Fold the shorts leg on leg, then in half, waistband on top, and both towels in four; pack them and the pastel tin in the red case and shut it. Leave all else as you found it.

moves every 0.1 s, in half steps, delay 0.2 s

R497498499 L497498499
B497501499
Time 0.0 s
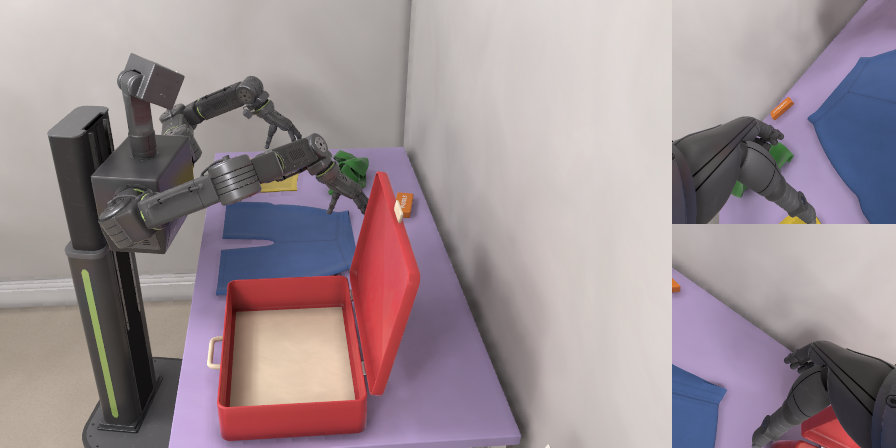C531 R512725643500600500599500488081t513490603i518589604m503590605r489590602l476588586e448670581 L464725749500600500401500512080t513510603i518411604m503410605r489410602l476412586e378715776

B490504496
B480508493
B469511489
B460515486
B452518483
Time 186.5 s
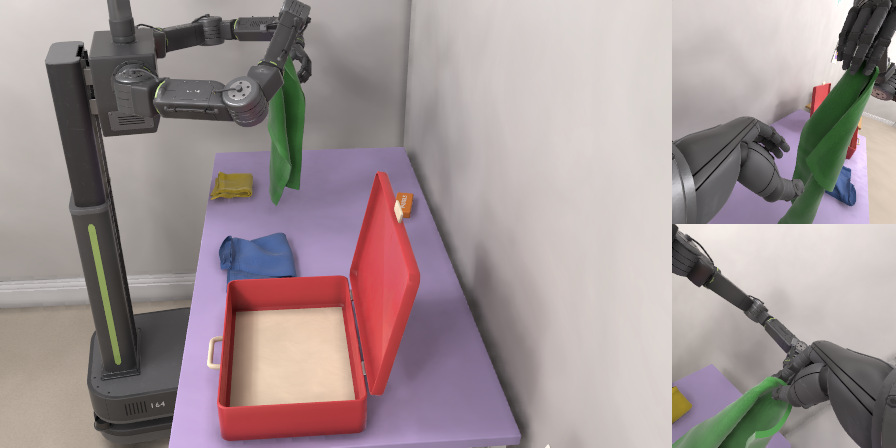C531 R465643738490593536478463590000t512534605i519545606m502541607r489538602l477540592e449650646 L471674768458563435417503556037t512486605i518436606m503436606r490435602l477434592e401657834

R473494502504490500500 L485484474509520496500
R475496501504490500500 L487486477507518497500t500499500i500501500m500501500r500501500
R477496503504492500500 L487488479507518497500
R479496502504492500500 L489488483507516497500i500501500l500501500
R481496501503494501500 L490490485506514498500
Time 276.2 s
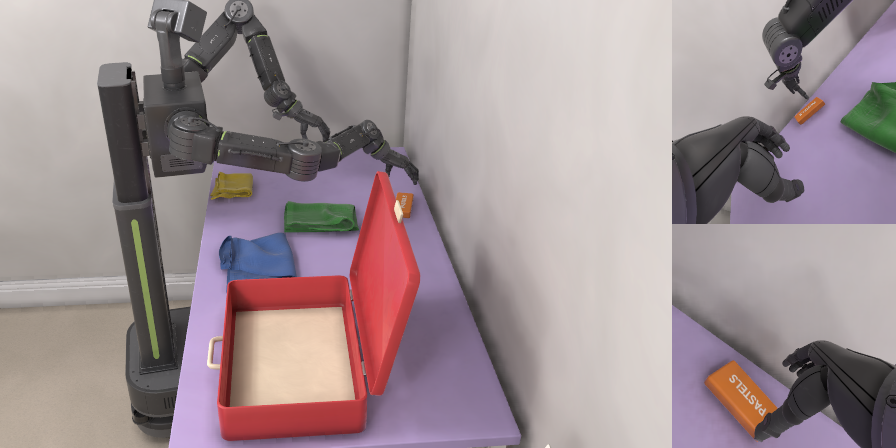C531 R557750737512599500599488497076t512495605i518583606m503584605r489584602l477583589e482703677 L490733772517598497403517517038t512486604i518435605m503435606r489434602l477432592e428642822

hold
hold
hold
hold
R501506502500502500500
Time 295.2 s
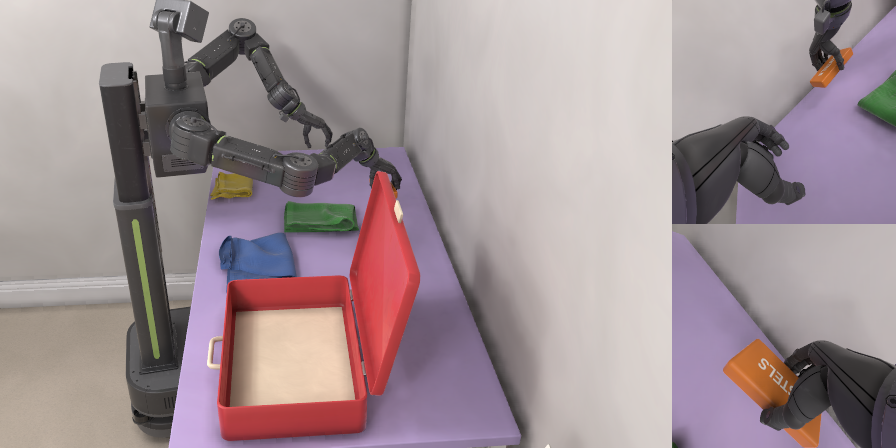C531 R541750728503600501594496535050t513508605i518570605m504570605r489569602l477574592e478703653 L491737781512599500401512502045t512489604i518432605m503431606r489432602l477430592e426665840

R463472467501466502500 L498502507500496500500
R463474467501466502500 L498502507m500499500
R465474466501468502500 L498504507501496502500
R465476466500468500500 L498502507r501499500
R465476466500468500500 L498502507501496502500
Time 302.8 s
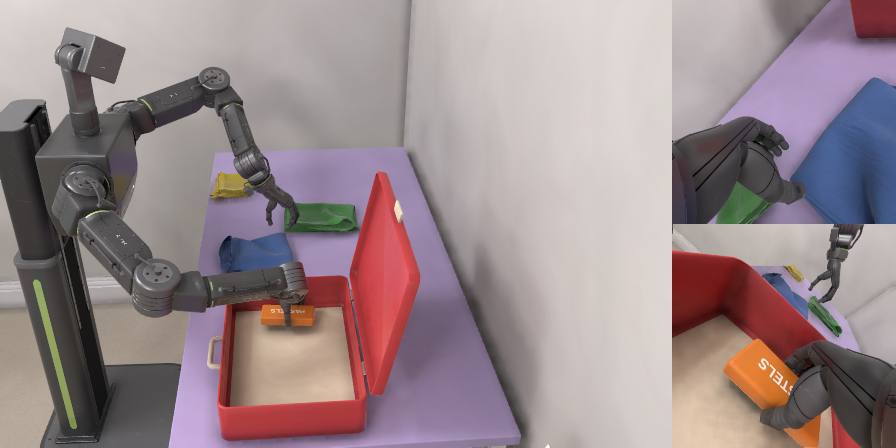C531 R474767590500600502496498600050t514507605i518570605m504569605r490569602l477574592e410710540 L465756683491600500400491503044t513489605i518432605m503432606r489431602l477431592e414675744

L499500503
R499498503
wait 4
R498502501
R498506501500498500500
R498510501
R498510501
R496510501
R498510501
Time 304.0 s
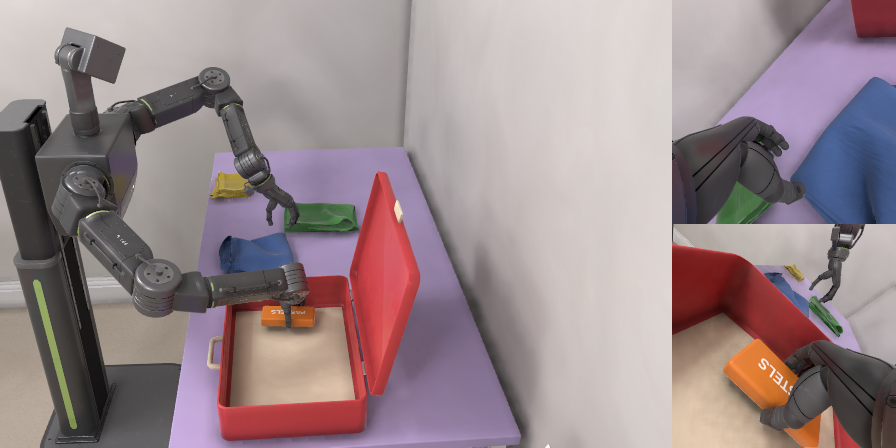C531 R474768590500600502495498600050t514507605i518570605m504569605r490569602l477574592e410711541 L465756684491600500400491503044t513489605i518432605m503432606r489431602l477431592e414676744

R498508501t499525496i499486499
R498508501
R498506501
R498506501
R498506501
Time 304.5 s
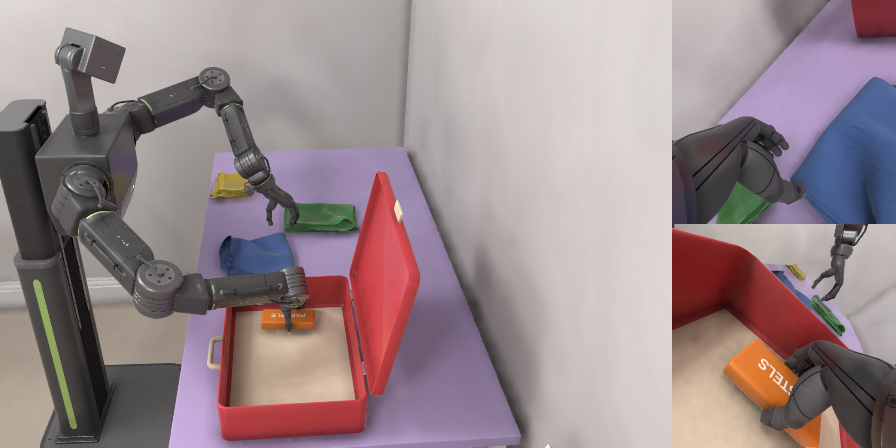C531 R474770590500600502495498600050t513507605i517570605m503570605r490569602l477574592e410712542 L465756684491600500400491503044t513489605i518432605m503432606r489431602l477431592e414676744

R498508501
hold
R498498501
hold
hold
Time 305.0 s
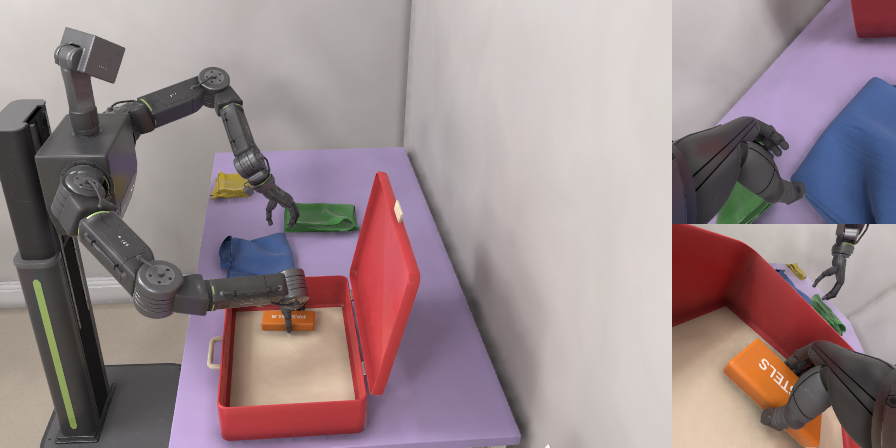C531 R474771590500600503495498600050t513507605i517570605m503570605r490569602l477574592e410713542 L465756684491600500400491503044t513489605i518432605m503432606r489431602l477431592e414676744

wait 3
Rt500515498i500492499m500496499r500498500
Rt500503500i500499500m500499500r500499500
Rt500499500i500501500m500501500r500501500l500501500
Rt500499500i500502500m500502500r500502500l500502499
Rt500499500i500502500m500502500r500503500l500503499
Rt500498500i500503500m500503500r500503500l500503499
R496498501t500496500i500504500m500504500r500505500l499505498
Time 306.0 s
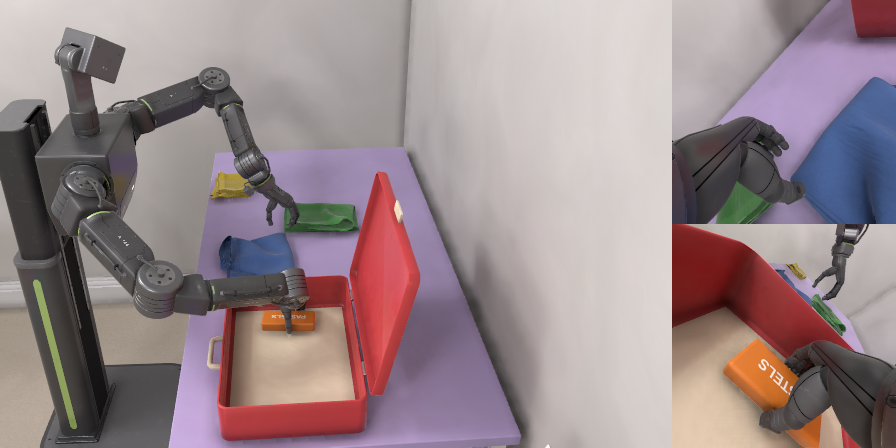C531 R475771590500600502495498600054t513505604i517572605m503571605r490571603l478575592e410713542 L465756684491600500400491503044t513489605i518432605m503432606r489431602l477431592e414676744

Rt500498500i500502500l500503499
R498494501i500501500l500501500
R498486501
R498472501t500501500l500499500
R498456501
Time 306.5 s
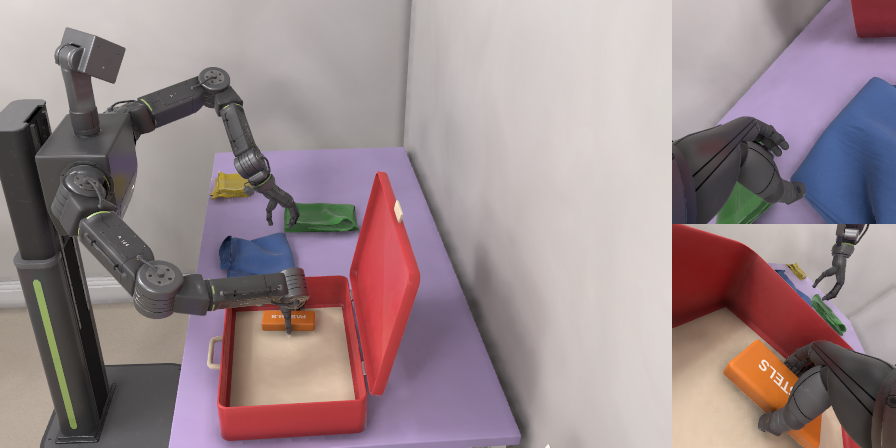C531 R474771590500600502495498600060t513502604i517575605m503575605r490576603l477578591e410712542 L465756684491600500400491503044t513489605i518432605m503432606r489431602l477431592e414676744

R498450501
R498462501
hold
hold
hold
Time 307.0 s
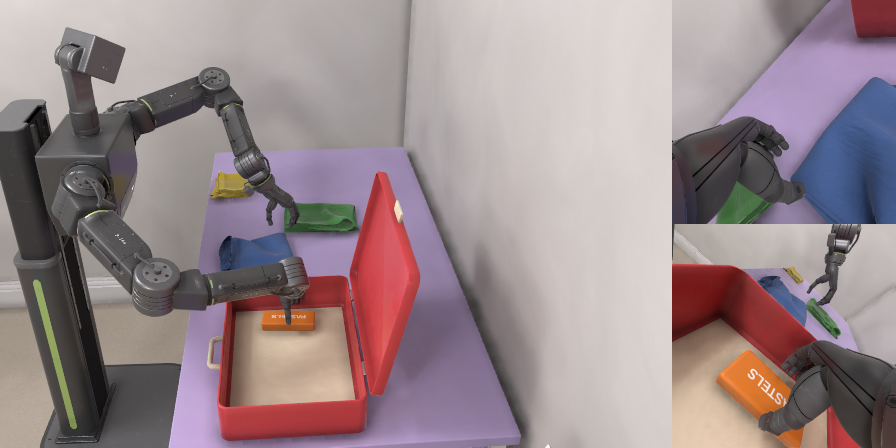C531 R474763590500600502495498600060t513503604i517575605m503575605r490576603l477577591e410710540 L465756684491600500400491503044t513489605i518432605m503432606r489431602l477431592e414676744

hold
R496484501500502500500
R496468501500504500500t500501500
R496452501500508500500i500499500l500498501
R496444501500510500500t500501500m500499500r500499500l500499501
R497438503500510500500t500505500i500498500m500498500
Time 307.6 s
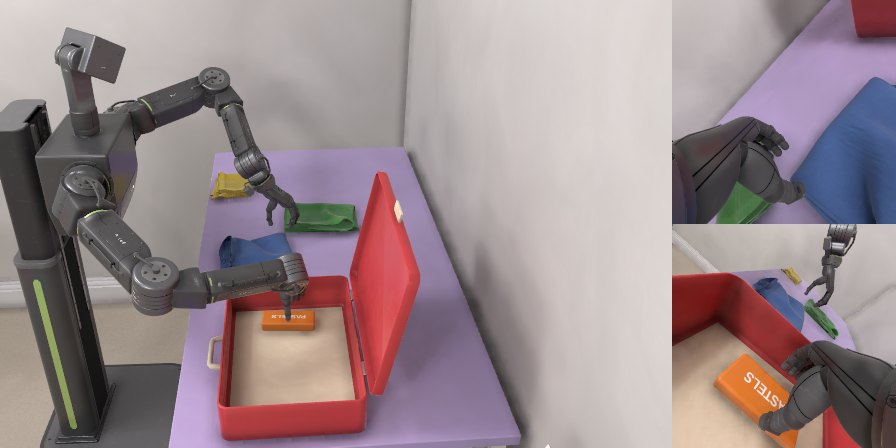C531 R474759590500600502497498600059t513503604i517575605m503575605r490576603l477577591e409708539 L465756684491600500400491503044t513489605i518432605m503432606r489431602l477431592e414676744

R497438503500512500500t500502500
R498442505500516500500t500506500i500497500m500498500r500499500
R496452510498520501500t499500500i501500500m500499500r500498500l500499500
R496460517498524501500t500499500i501500500e494480490
R495468526498528501500t500498500m500499500l500499500e496478491
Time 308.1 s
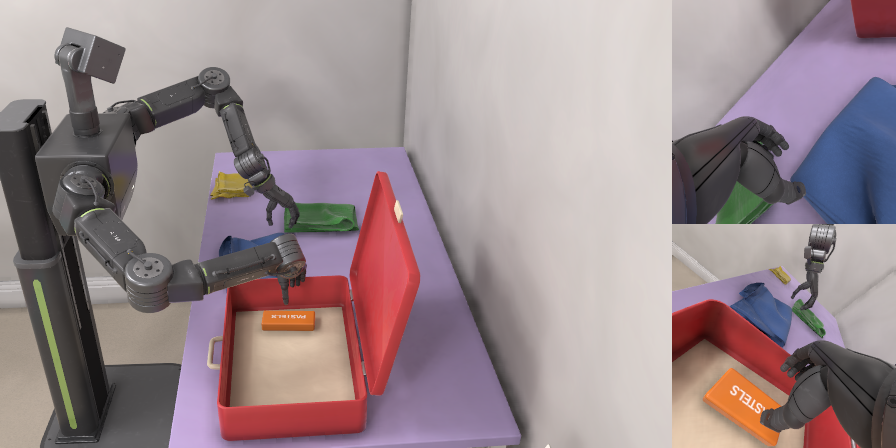C531 R474748591500600502507498600052t513508604i517572605m503573605r490574603l477575591e408704536 L465756684491600500400491503044t513489605i518432605m503432606r489431602l477431592e414676744

R496472538498532501500i500499500e500482496
R494474550496536501500t500501500i499500500r500499500l500499500
R494476561496538501500t500505500i499498500m500499500
R493480569496540500500t500501500i500498500r500499500l499499500
R493484576496540500500t500504500i500497500m500498500
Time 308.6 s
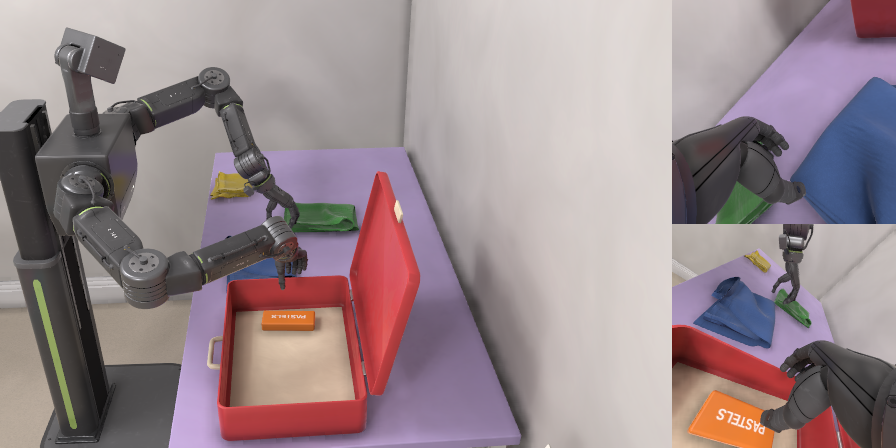C531 R473742598499600499529501596052t513508605i517572605m503572605r490572603l477574591e407700535 L465756684491600500400491503044t513489605i518432605m503432606r489431602l477431592e414676744

R494486578498540501500t500499500i500501500m500499500r500499500l500499500
R494492578498540501500i500499500m500499500
R495496575498542501500t500499500m500499500r500498500l500499500
R495502573498542501500
R496506571498542501500l500499500
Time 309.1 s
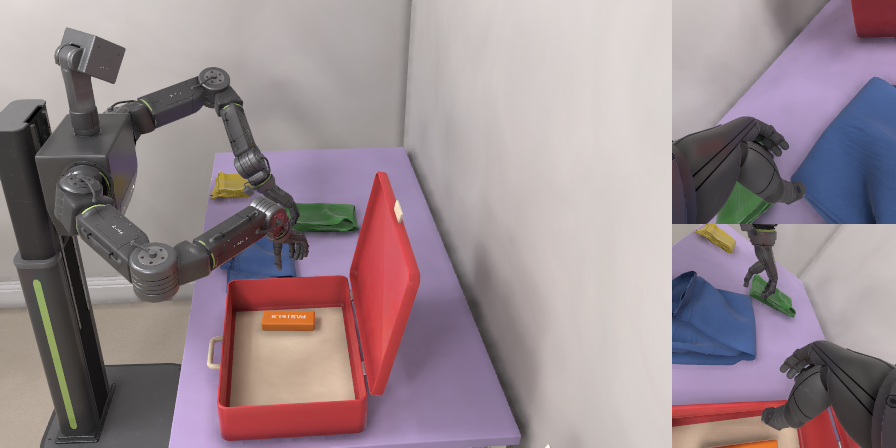C531 R473740613498600497555504584049t513509605i517570605m503570605r490571603l477572592e412699539 L465756684491600500400491503044t513489605i518432605m503432606r489431602l477431592e414676744

R496510571498540501500e536502542
R495514569499538503500t500501500e538502547
R496516566499536503500t500506500i500497500m500499500
R495520564501536502500t500501500i500499500r500499500
R496520560500534500500
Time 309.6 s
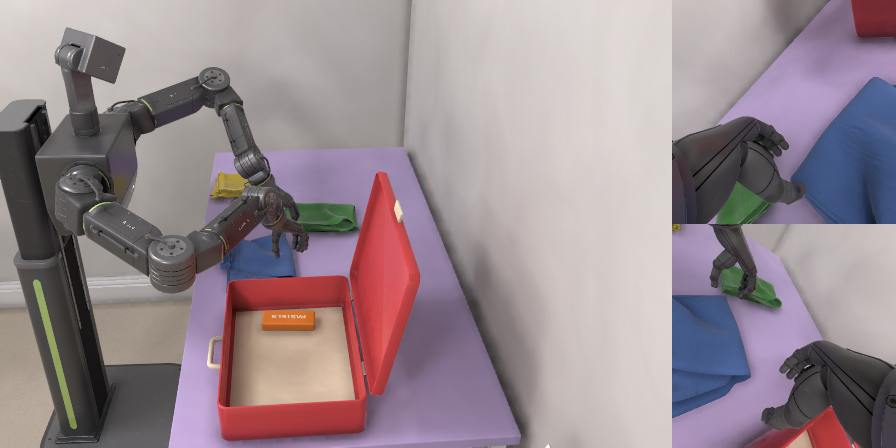C531 R472743627495600496575506565046t513510605i517569605m503570605r490570603l477571592e420700548 L465756684491600500400491503044t513489605i518432605m503432606r489431602l477431592e414676744

R496524555498532501500t500499500m500499500l500499500
R496528549498530501500
R496534545498528501500r500499500
R496538538498524501500i500499500
R498540533500522500500
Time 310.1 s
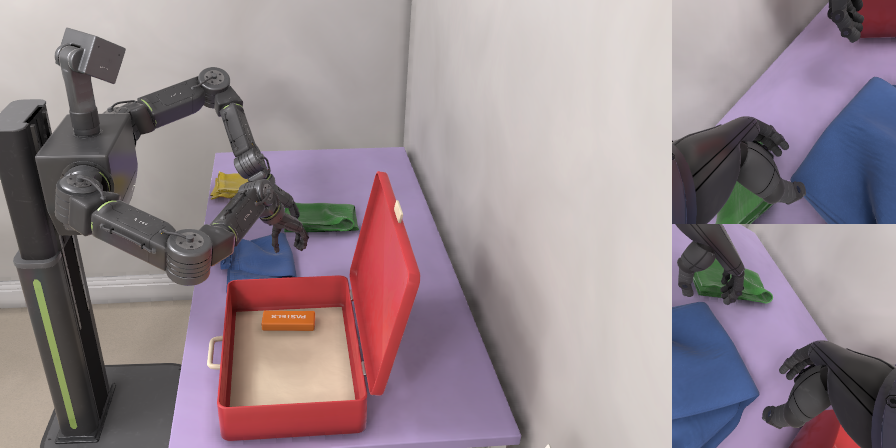C531 R472748638493600496588508547045t513511605i517569605m503569605r490569603l477570592e425703558 L465756684491600500400491503044t513489605i518432605m503432606r489431602l477431592e414676744

R497540529501518502500m500499500
R497534525501516502500e510508530
R498524516e508498520
hold
hold
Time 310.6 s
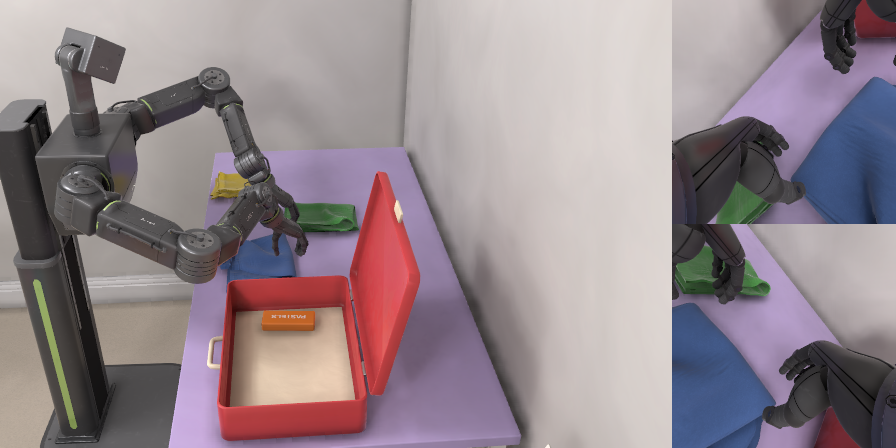C531 R471756644492600497593509535044t513511605i517568605m503568605r490569603l477570592e428707565 L465756684491600500400491503044t513489605i518432605m503432606r489431602l477431592e414675744

hold
R497498499
hold
hold
hold
R499498496
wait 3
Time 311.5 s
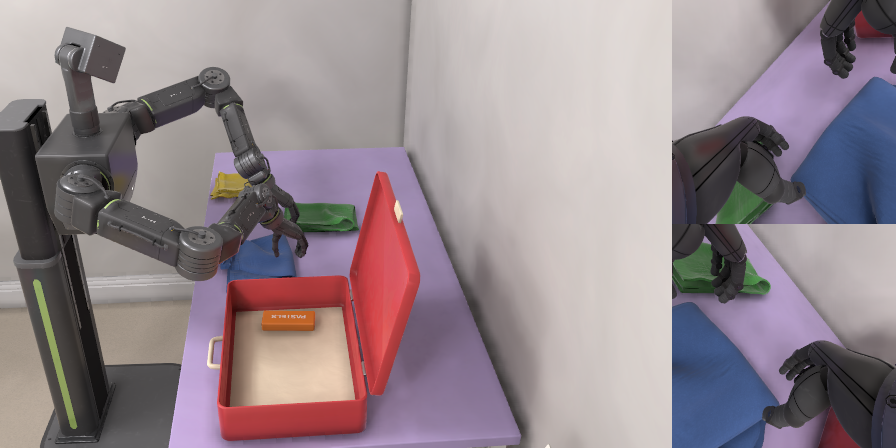C531 R471756644492600497593509535044t513511605i517568605m503568605r490569603l477570592e428706565 L465756684491600500400491503044t513489605i518432605m503432606r489431602l477431592e414675744

hold
R498508501 L498508501
R499518503 L500516500500502500500
R501530504 L500530500500504500500
R504540505499500498500 L501538502500506500500e503534503
R504546505 L501544502500506500500e502546506
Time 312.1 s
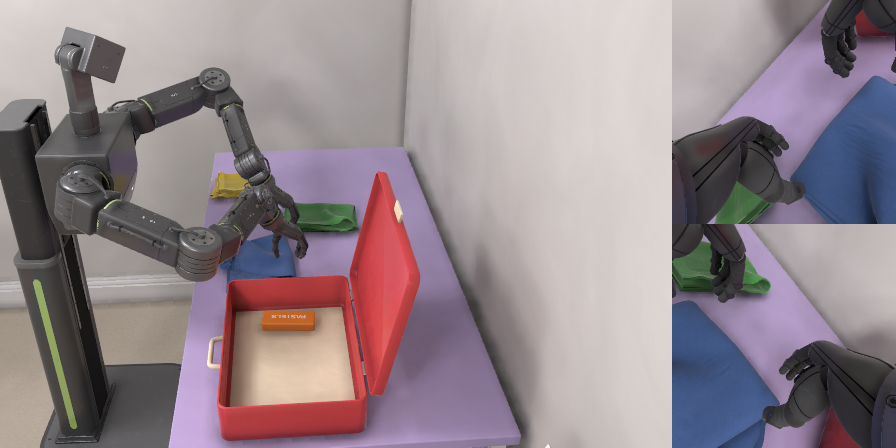C531 R471758645492600497593509535044t513511605i517568605m503568605r490569603l477570592e428707566 L465758684491600500400491503044t513489605i518432605m503432606r489431602l477431592e414677744

R504546505 L501544504500506500500
R502540506 L501540502
R500534504 L501534502500504500500
R499520503
L497510499
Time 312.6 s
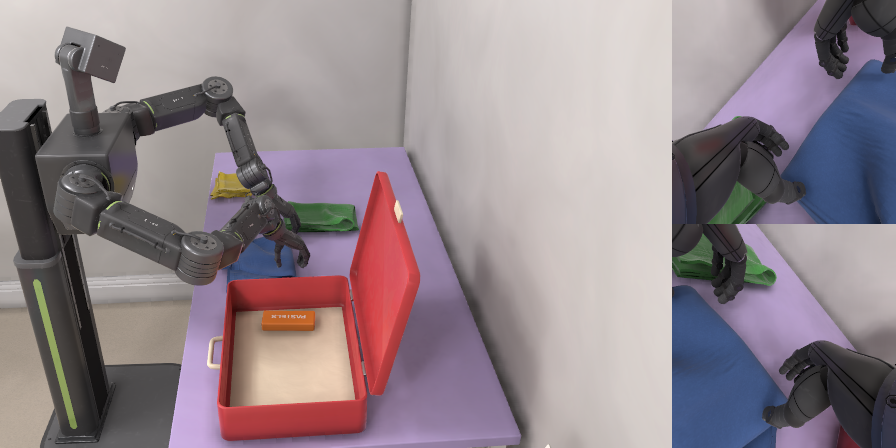C531 R473767646492600497593509535044t513511605i517568605m503568605r490568603l477570592e427712568 L466767684491600501401491507044t513489605i518432605m503432606r489431602l477431592e415684745

hold
R499500498 L497500499
hold
hold
hold
hold
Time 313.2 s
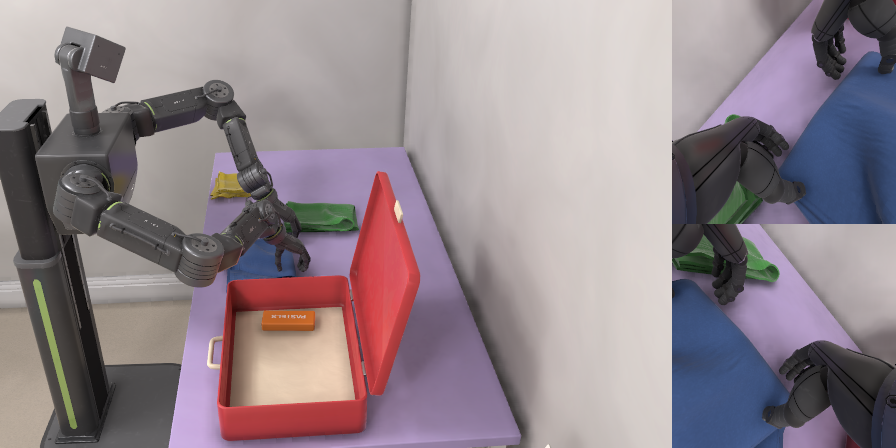C531 R473769646492600497593508535044t513511605i517568605m503568605r490568603l477570592e427712569 L466769684491600501401491508044t513489605i518432605m503432606r489431602l477431592e415685745

L499498498
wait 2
R497500499 L497500499
R497502499 L497502499
R497506499 L497504499
R497508499 L497504499
R497508499 L497506499
R497508499 L497506499
R497508499 L497508499
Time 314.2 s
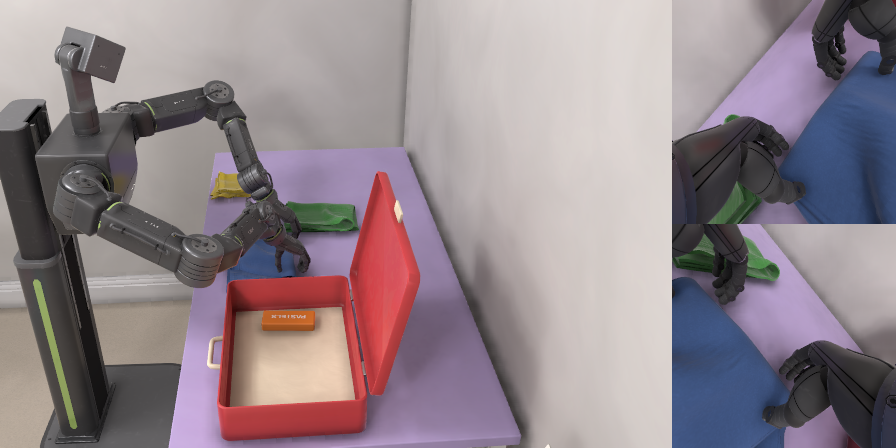C531 R473770646492600497593508535044t513511605i517568605m503568605r490568603l477570592e427713569 L466769684491600501401491508044t513489605i518432605m503432606r489431602l477431592e415686744

R497508499 L498506501
R497508499 L498506501
R497508499 L497506499
R497508499 L497506499
R497508499 L497506499
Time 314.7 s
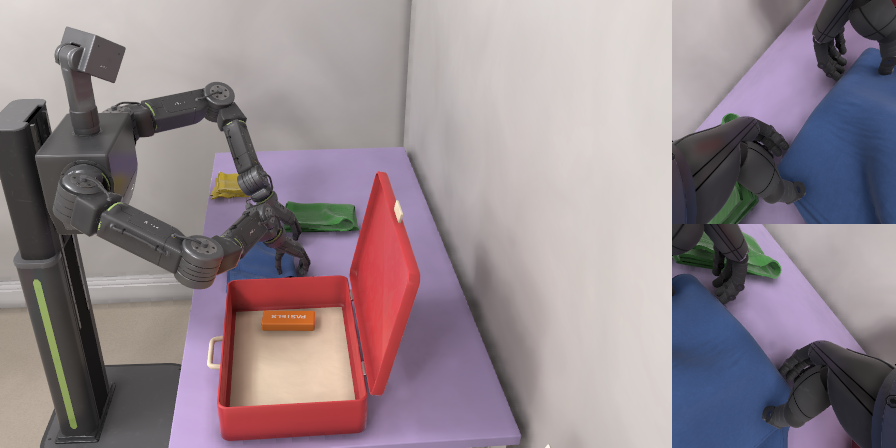C531 R473772646492600497593508535044t513511605i517568605m503568605r490568603l477570592e426714569 L466771684491600501401491508044t513489605i518432605m503432606r489431602l477431592e415687744

R496506500t500501500r500495500l500495500 L496506500t500499500i500501500m500501500r500505500l500504500
R493504498t501509499i500495499m500497499r500494500l500494500 L494504500t500491499i500505500m500503499r500506500l500506500
R492504497t500502500i500498500m500498500r500498500l500498500 L492502501t500498500i500502500m500503500r500502500l500500499
R491504495i500498500m500498500r500497499l500498500 L492500501t500499500m500501500r500503500l500503500
R492504497t501510499i500495500m500498500r500497499l500497500 L492502501t501489499i500505500m500503500r500504500l500503500
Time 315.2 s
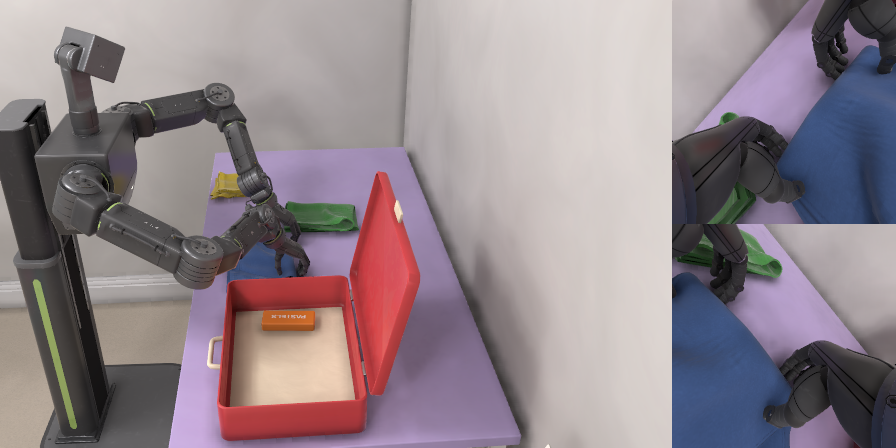C531 R472772646492600497593509535040t512513604i517565605m503566605r490564603l477565592e426714569 L465772684491600501401491508038t513486604i518435605m503434605r489436602l477435592e415688744

R490504496t502522495i500488498m500494499r500496500l500496500 L491502499t502477495i499512498m500506499l500504500
R490504496t503532490i500483496m500491498l500497500 L489502500t503469489i499518496m500510497r500503500l500503500
R490504496t503529490i500485496m500491498r500496500l500496500 L489504500t503473489i500516495m500510497r500504500l500505500
R492504497t502519492i499487496m500492498r500494500l500494500 L490504502t502482492i500514496m500509498r500506500l500506500
R490502496t502513495i499487497m500492499r500494500l500494500 L490502502t501487495r500506500l500505500
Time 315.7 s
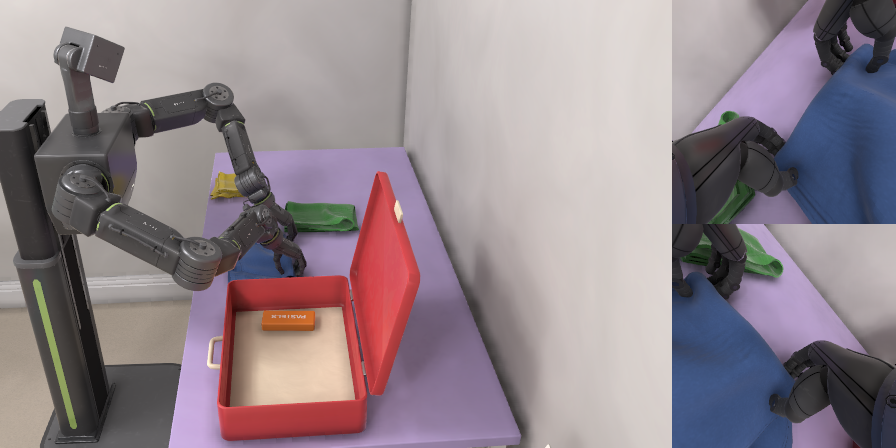C531 R471772645492600497593508535009t514535600i518554603m503558604r490560602l477562592e426715568 L463772684491600501401491508007t515464599i517445604m503442603r489440602l477439592e415688745

R490502496i499486496r500495500l500495500 L487502501t501486494i499514496m501507499r500505500l500504500
R489504494t502513494i500485496m500492498r500496500l500496500 L487504501t501485493i499515496m501507499r500505500l500504500
R489504494t502515493i500484495m500491498r500496500l500496500 L488504503i499516495m500508498
L490504502t501484492i500517495m500508498r500505499l500503500
R491504495t501516492i499483494m501491497r500497500l500498500 L490504502
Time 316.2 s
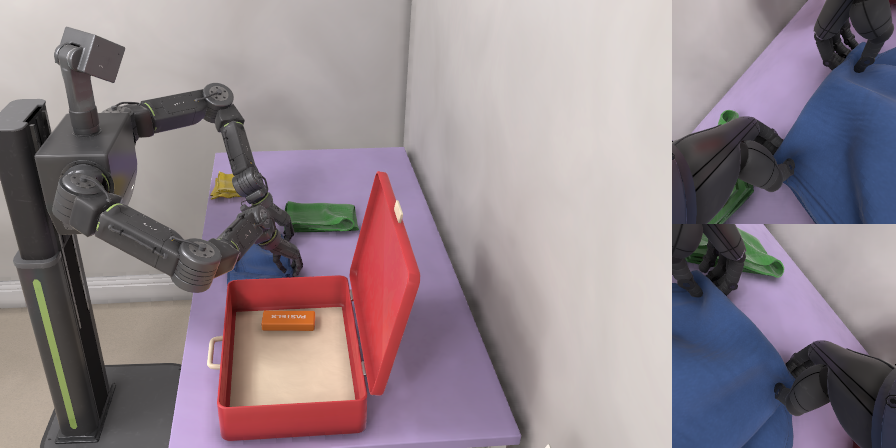C531 R469772645493600497593508535004t515538600i518554605m503555604r490553602l477553592e425715567 L462772684491600501401491508004t516462600i517445605m504446604r489446603l477446592e414688746

Ri499482494r500497499l500498500 Lt501483491i500517494m501508497r501504499l500502500
R496506495t501517491m501491496r500497499 L494504502t500482491i499518494m500509497r501505499l500502500
Ri498482494
Rm500490496l500499500
Rr500498500 Lt500481490l500501500
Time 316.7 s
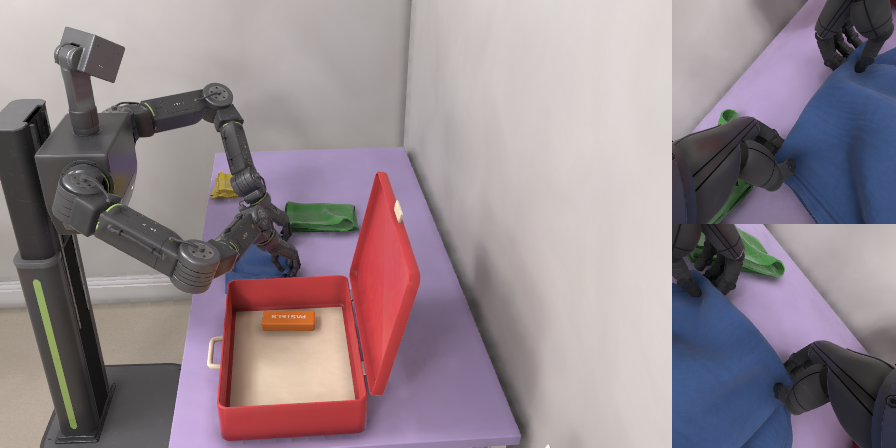C531 R468772645493600497593508535003t515538600i518554605m504554605r490550602l477550592e425715566 L461772684491600500401491508003t516463601i518446605m503447605r490449603l477450592e414688746

Rr500498500 Li498519493m501509497r500504499
Rt501518491i499481493r500498500
hold
Rl500499500 Lr500504499l500501500
Rr500498499 L497506503t500480490
hold
Rm500490496
Li501520492m500509496r501504499
hold
Rr500498500 Lt500480489l500501500
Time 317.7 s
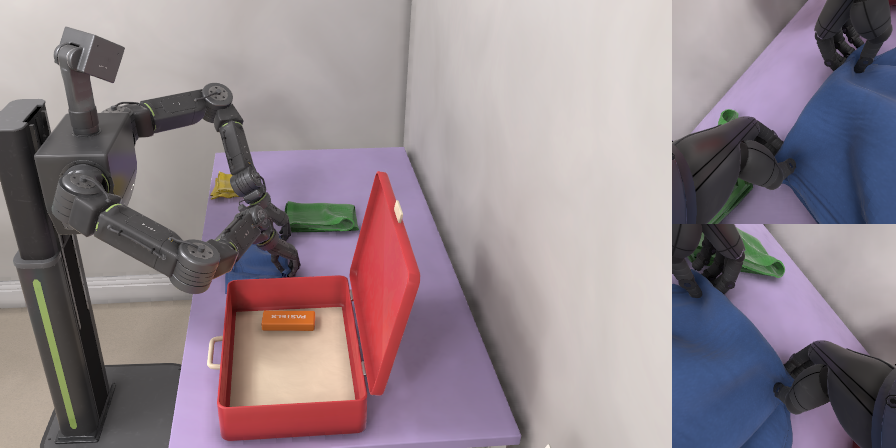C531 R468772645493600498593508535003t515538600i518554606m503554605r489548602l477548592e425715566 L461772684491600500401491508003t517462601i517446606m503448605r489450603l477452592e414688746

Li497520493m501510496r501507497
R496504495 L496502500
R496496495m501490496 L496494500502500499500
R494486496t501519490 L494486500501500497500t499479489i500521492r500504498
R492474497m501490496 L494476502
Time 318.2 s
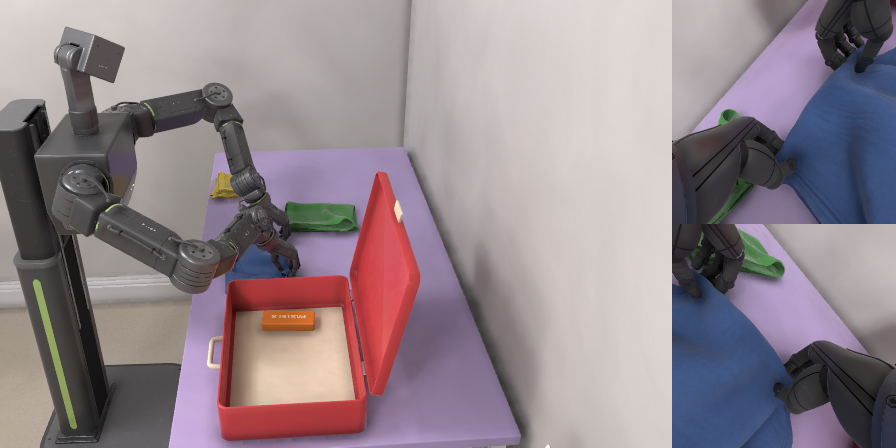C531 R468772645492600497593508535003t515538600i518554606m503553605r489548603l477548592e425715566 L461771684491600500401491508002t518462601i516446606m504450605r490453602l477453592e414688746

R490464497499500498500i499480493m501490496l500499500 L492466501501502497500
R488456498m501490496r500498499 L491456499501502497500m500509496l500501500
R486452497i498480492 L489452500500504496500t498478488
R484448498501502497500t501521489m500489496l500499500e507470491 L489446500500504496500
R482444498500502496500e510460492 L487444499500504496500m500509496
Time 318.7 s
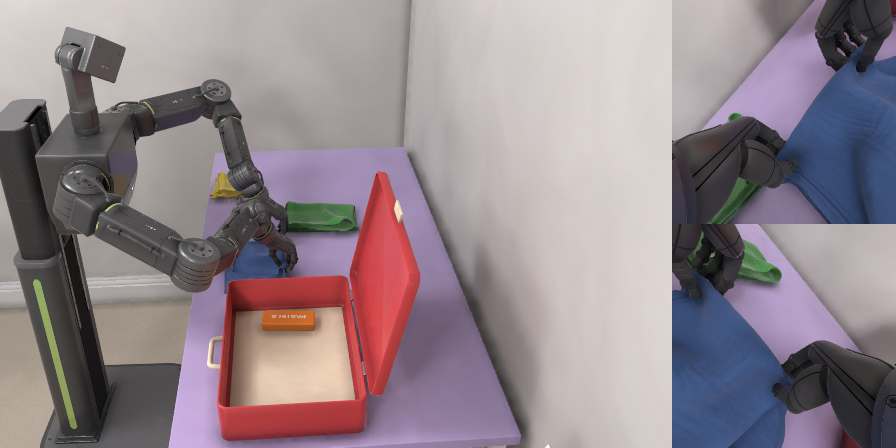C531 R466765644493600497593507535003t516537601i520553606m504552605r489547602l477547592e425712564 L460765684493600501401493509002t519463602i519447606m504450605r490454601l477454592e412685749

R480440497502502495500i498480492e511448489 L484438498500504496500
R475436497502500495500t502522488r501498500e511438489 L482436498500506494500
R473432498502500495500e510430487 L480432497498506494500
R473430498502502495500l500499500e510424492 L480430499498506494500e476462516
R476428499500502496500e509418494 L482426498500506494500
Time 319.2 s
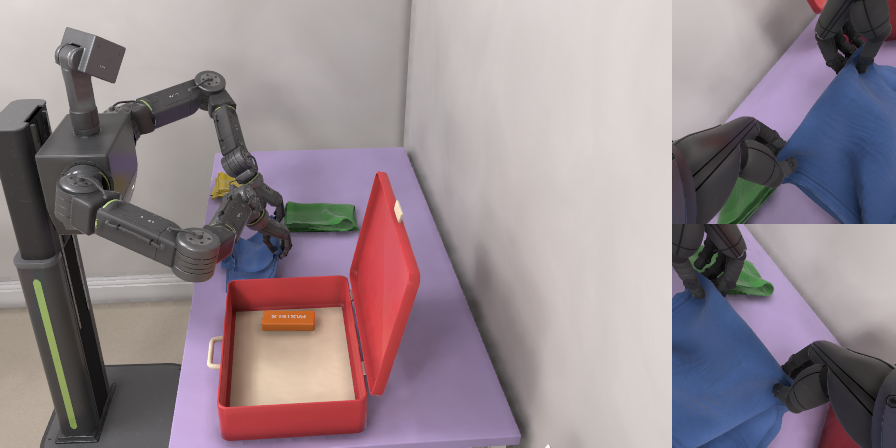C531 R462753644497600499594504534002t515537602i519553606m503552606r490546603l476547592e427702562 L457753684497600501401497513001t519463602i519447606m504450605r490454601l477454592e408679752

R478424498500502496500i498479492e507408497 L485424500500506494500
R480422499500502496500e502402499 L487422499
R482420498502502495500m501489495e496394501 L488420498500504496500
R485420500t500524487r500498499e491392504 L491420499499502496500i498521492
R487418499500502496500l500499500e486400503 L492418497499502496500
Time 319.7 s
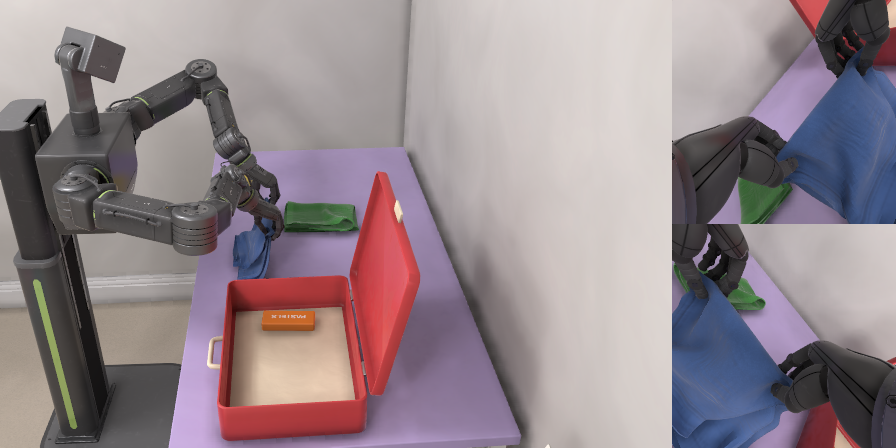C531 R459738644500600499595500533002t517536602i524551606m503551606r490545603l476546592e428684561 L454738684501600500401501516001t519463602i519447606m504450605r490454601l477454592e402671755

R487420499500502496500m501489495r500498500e484416502 L493420498499502496500m500510496
R487420499e481424501 L493422498500502496500t498477487l500501500
R488422498503502497500e478430500 L493424498500502496500
R488424498e478440498 L495426498500502496500
R490428497501502497500e478448498 L495428498499502496500t497476487
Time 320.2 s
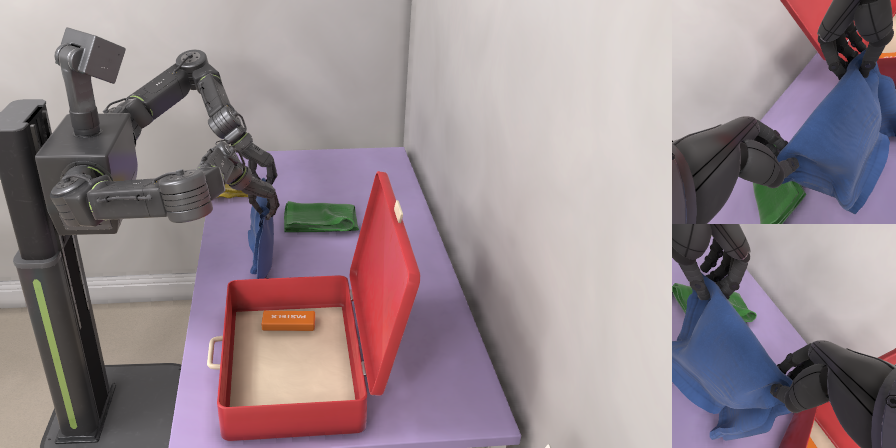C531 R456722644503600500595497532002t517536602i524551606m504551606r490544603l476545592e425666562 L453722684504600500402504518001t520463602i520448606m504451606r490454601l477455592e398664757

R491430499500500496500e477446501 L495432498499502496500
R493434498e475446501 L496434500499502496500
R494438500500500496500 L496438500500500496500i497521491m500510495l500501500
R494442500501502497500 L497442499500500496500
R496446500501502497500 L497448499
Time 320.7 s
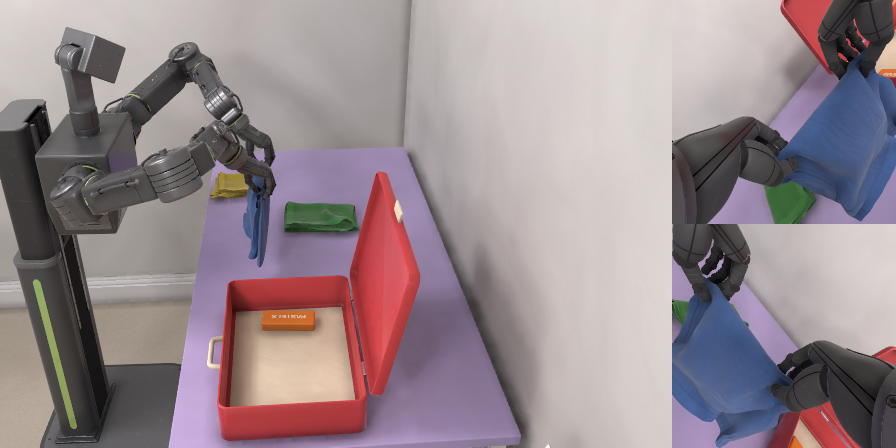C531 R455709644506600501595494531002t517536602i524551606m504551606r490544603l476545592e420655561 L453708684506600499402506519001t521463602i522448606m503450606r490454601l477455592e394660757

R496452500e485476500 L497454497499502498500i491518492
R497458499501500497500e481470501 L497460499499502498500t495474485r500501500
R497464499501500497500e479468502 L497464499i491519492
R497472499e484472502 L497472499t496474486
R497482499 L497482497499500498500i497521491r500501500
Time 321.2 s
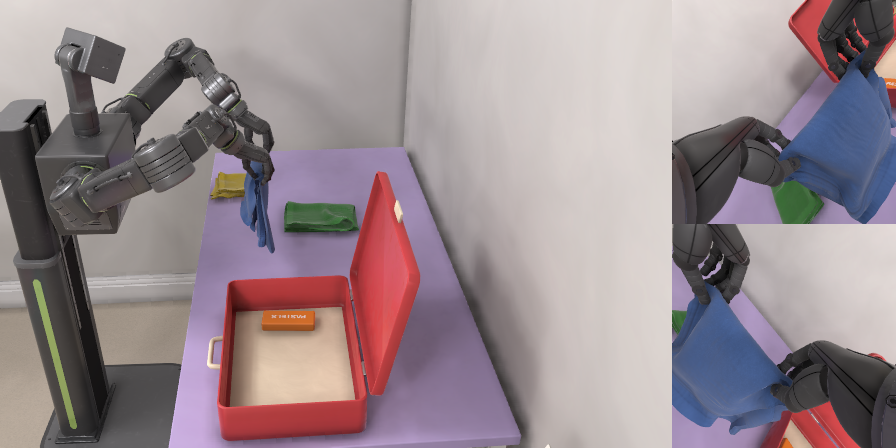C531 R455699644507600501595493530002t517536602i524551606m504551606r490544603l476545592e416649561 L453699684508600499402508520001t520464602i520448606m503452605r490455601l477456592e392657757

L497492499m501507497r500501500
Li503521491r500501500
Li500522491r500501500
Lr500501500
Lr500501500
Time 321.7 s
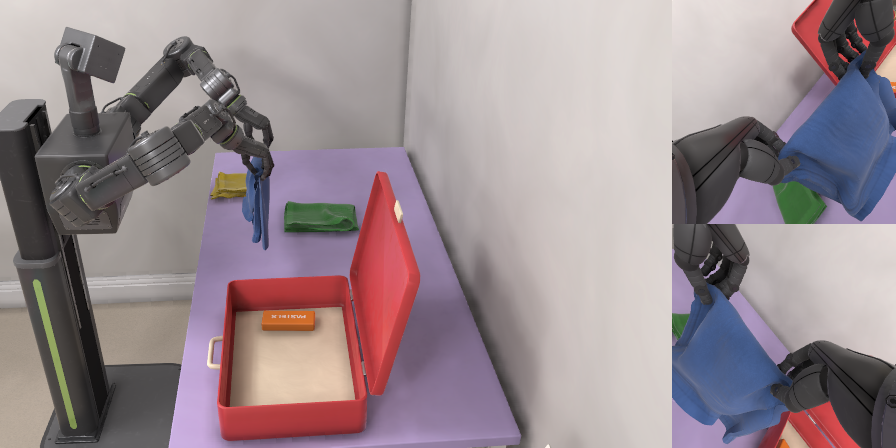C531 R455697644508600502595492530002t517536602i524551606m504551606r490544603l476545592e415646562 L453697684509600498402509520000t522462602i517448606m503453605r490457601l477456592e391656757

Lr500501500
Lr500501500l500501500
Lr500501500
Lr500502500
hold
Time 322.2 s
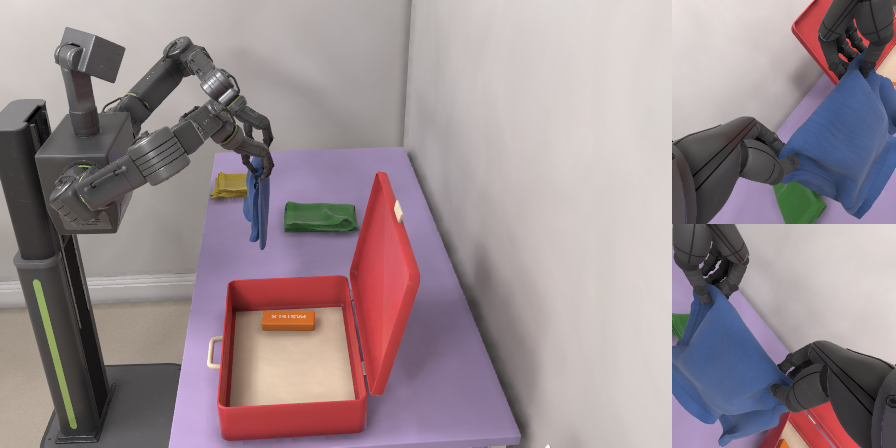C531 R455697644508600502595492530002t517536602i524551606m504551606r490544603l476545592e415646562 L453697684509600498402509520000t522462602i516448606m503454604r490458601l476456592e391656757

hold
Lr500502499
Lm501508497
hold
hold
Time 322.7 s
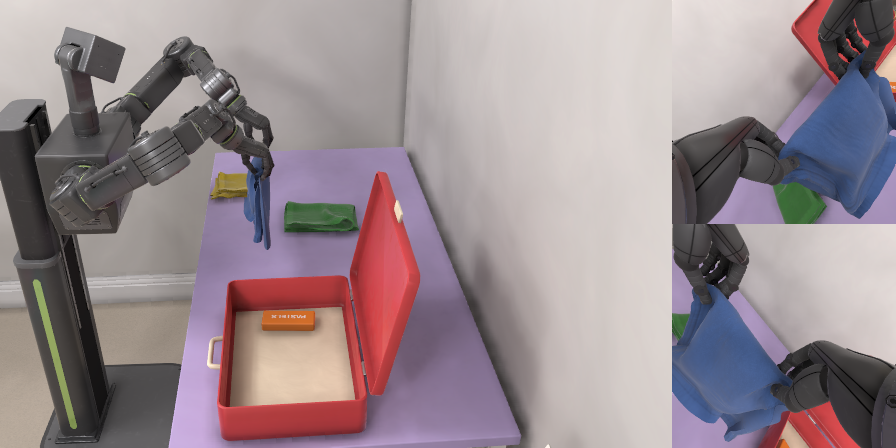C531 R455697644508600502595492530002t517536602i524551606m504551606r490544603l476545592e415646562 L453697684509600498402509520000t522462602i516448606m503454605r490460601l476457592e391656757

Lt496475486
hold
Li500522491
hold
hold
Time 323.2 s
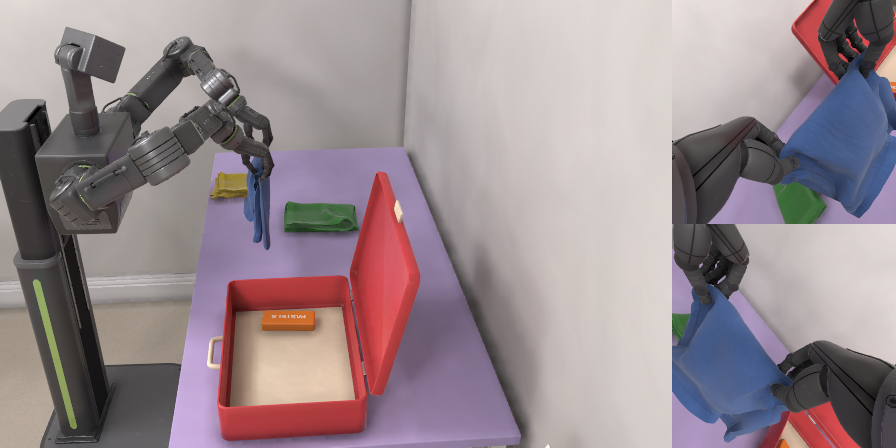C531 R455697644508600502595492530002t517536602i524551606m504551606r490544603l476545592e415646562 L453697684509600498402509520000t522462603i517448606m503454605r490460600l476457592e391656757

Lm500508496l500501500
hold
hold
hold
hold
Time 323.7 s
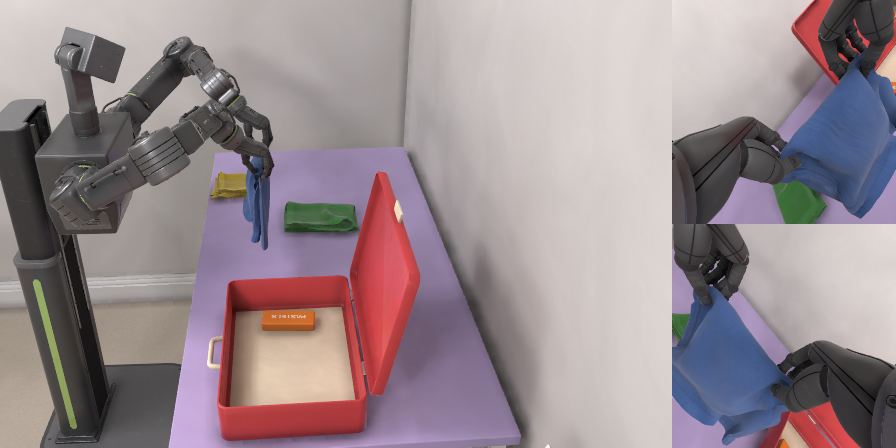C531 R455697644508600502595492530002t517536602i524551606m504551606r490544603l476545592e415646562 L453697684509600498402509520000t523463603i519448607m502454605r490460600l476458592e391656757

Li497522491
hold
Lt495474485
Li498523490m502508496
hold
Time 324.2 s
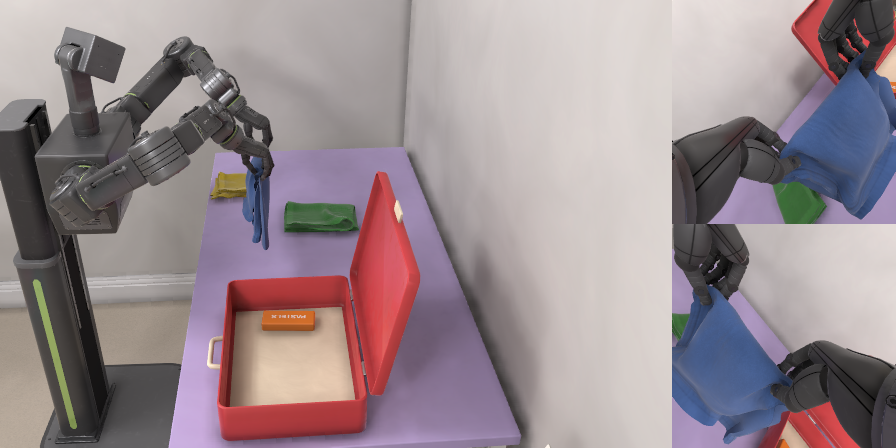C531 R455697644508600502595492530002t517536602i524551606m504551606r490544603l476545592e415646562 L453697684509600498402509520000t523463603i518448607m502455605r490461600l476458592e391656757

hold
hold
hold
hold
hold
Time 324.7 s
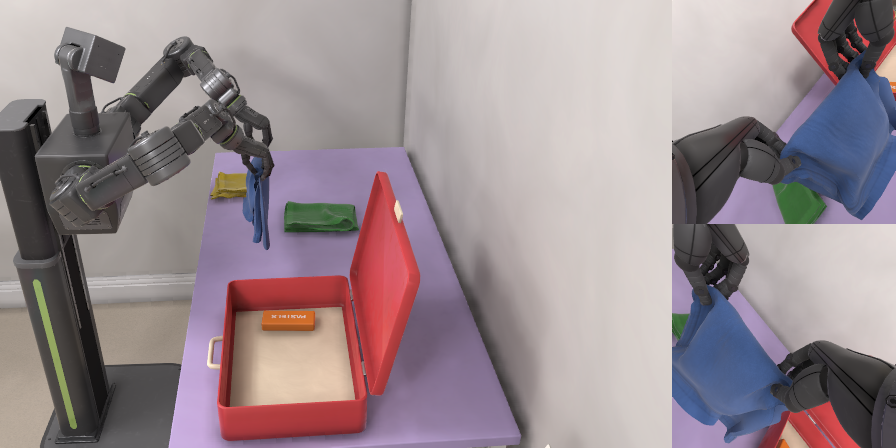C531 R455697644508600502595492530002t517536602i524551606m504551606r490544603l476545592e415646562 L453697684509600498402509520000t523463603i518448607m504456605r490461600l476458592e391656757

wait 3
R500494494 L500494494
R502490488 L504490488
R505484479502500499500 L507484480
R507480474 L509480475
R509476468 L512476470
R511474468 L513474467
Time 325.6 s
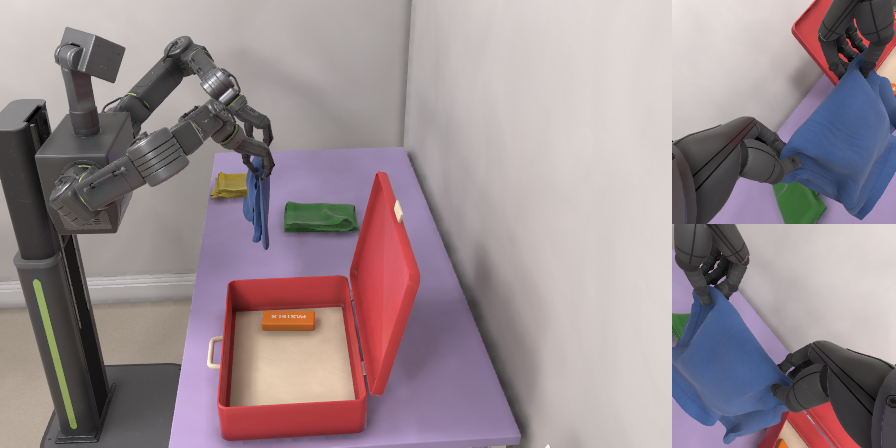C531 R456696642508600502595492530002t517536602i524551606m504551606r490544603l476545592e414647559 L454696682509600498402509520000t523463603i518448607m504456605r490461600l476458592e393655755

R511474468501500497500 L513474467
R510476470 L512476470
R507478474 L509478475
R506482478 L507482480
R503488486 L504488488
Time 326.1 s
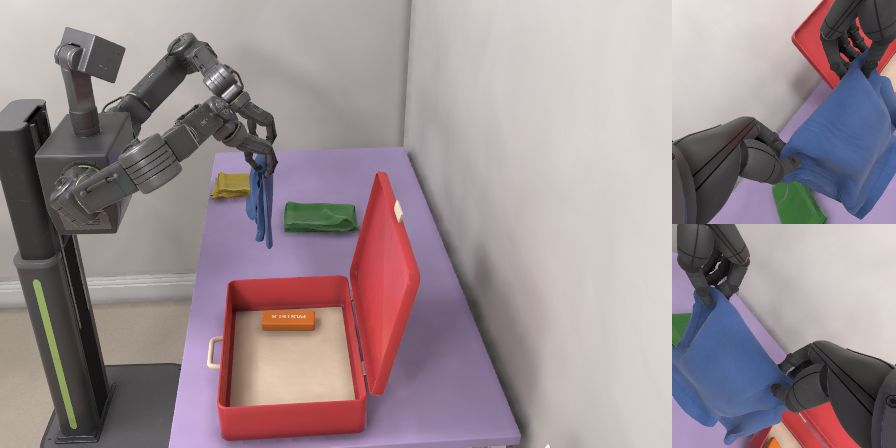C531 R458691636509600503595491530002t517536602i524551606m504551606r490544603l476545592e411648554 L456691676508600499402508520000t523463603i518448607m504456605r490461600l476458592e397651750

hold
hold
L497498499
hold
hold
hold
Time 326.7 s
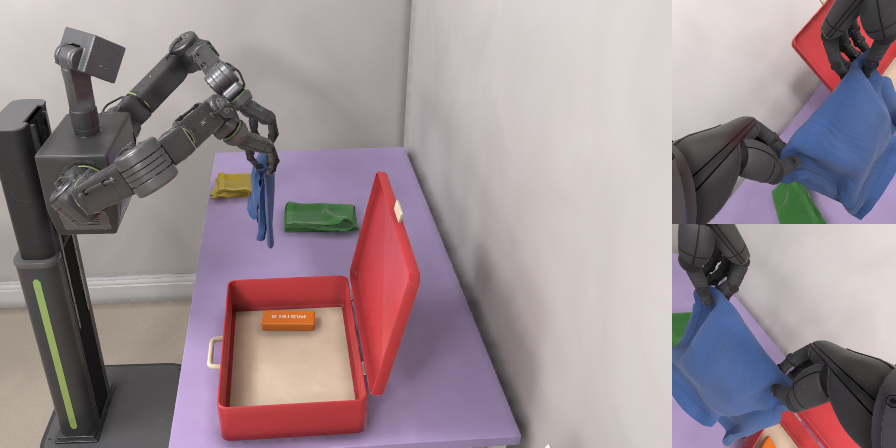C531 R459690634509600503595491530002t517536602i524551606m504551606r490544603l476545592e410648553 L457690674509600498402509520000t523463603i518448607m504456605r490461600l476458592e398650748

hold
B500499500
B500493500
B500485500
B500475500
B499466500
B499458500
